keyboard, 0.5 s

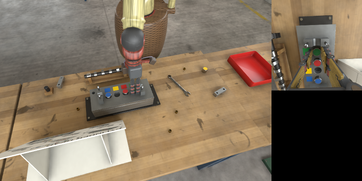R -13 607 446, 0 100 -1, 25 -1 -97, 28. Base. Camera 705, -1 82 58, 100 1 0

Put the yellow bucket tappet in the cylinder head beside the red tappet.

> r5 z10
